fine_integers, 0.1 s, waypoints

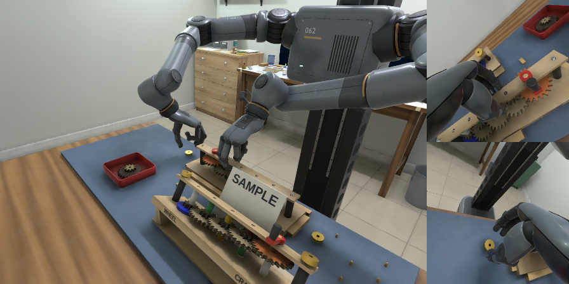R 485 -255 860, 0 1 -100, -87 50 0, 38, tips 17 19 124, 26 74 125, 6 74 125, -13 40 67. L 502 -34 896, 0 0 -100, -100 2 0, 24, tips 17 -28 123, 25 -69 124, 6 -68 124, -14 -43 56. Camera 958 362 1260, -62 -64 -45, -73 68 3
48510,-25511,85956,-15688,27188,78,3819,1680,1936,12353,2597,7373,12483,560,7439,12466,-1308,4013,6725,50244,-3405,89560,-21963,22425,-64,2419,1711,-2773,12308,2550,-6863,12431,560,-6820,12425,-1358,-4301,5623

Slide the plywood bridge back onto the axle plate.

48481,-25491,85997,-15572,27241,116,3811,1685,1934,12349,2603,7337,12482,560,7473,12446,-1320,4024,6655,50225,-3363,89440,-21951,22406,-183,949,1935,-5134,11529,2551,-5676,12050,460,-5692,11960,-1337,-4215,5617
